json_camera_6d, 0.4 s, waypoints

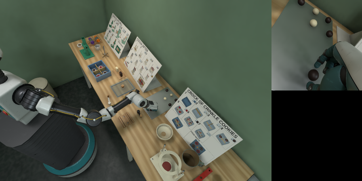R 123 146 1203, 2 59 81, 94 -28 18, 20, tips 15 22 124, 16 71 125, 6 43 75, -10 40 67, -22 39 60. Base. Camera 1072, 0 -60 -80
{"arm": {"position": [0.123, 0.146, 1.203], "rotation": [-0.329, -0.757, 0.565, 0.944, -0.278, 0.178], "gripper": 0.020, "thumb": [0.015, 0.022, 0.124], "index": [0.016, 0.071, 0.125], "middle": [0.006, 0.043, 0.075], "ring": [-0.010, 0.040, 0.067], "little": [-0.022, 0.039, 0.060]}, "base": [0.000, 0.000, 0.000]}

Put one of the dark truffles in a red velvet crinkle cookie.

{"arm": {"position": [0.123, 0.145, 1.202], "rotation": [-0.329, -0.757, 0.565, 0.944, -0.278, 0.178], "gripper": 0.010, "thumb": [0.015, 0.029, 0.124], "index": [0.016, 0.064, 0.125], "middle": [0.006, 0.043, 0.075], "ring": [-0.010, 0.040, 0.067], "little": [-0.021, 0.040, 0.060]}, "base": [0.000, 0.000, 0.000]}
